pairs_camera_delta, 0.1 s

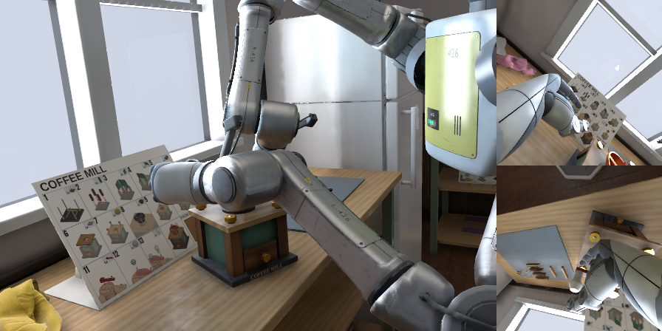R 35 -7 1066, -22 -14 97, 8 98 16, 52, tips 11 5 134, 16 99 135, 7 47 79, -11 43 70. L -124 18 806, -5 2 100, 99 -9 5, 16, tips 15 -28 135, 17 -74 135, 7 -47 80, -11 -43 71. Base. Camera 473, -8 -97 -23

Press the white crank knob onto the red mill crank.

R: position x=+0 y=+0 z=+0 grip=-1 thumb thumb_x=+0 thumb_y=+0 thumb_z=+0 index index_x=+0 index_y=-2 index_z=+0 middle middle_x=+0 middle_y=+0 middle_z=+1 ring ring_x=+0 ring_y=+0 ring_z=+0 | L: position x=+0 y=+0 z=+0 rotation rx=-0.1 ry=+0.0 rz=+0.0 thumb thumb_x=+0 thumb_y=+0 thumb_z=+0 index index_x=+0 index_y=+0 index_z=+0 middle middle_x=+0 middle_y=+0 middle_z=-1 ring ring_x=+0 ring_y=+0 ring_z=+0 | base forward=+0 left=+0 turn_left=+0.0
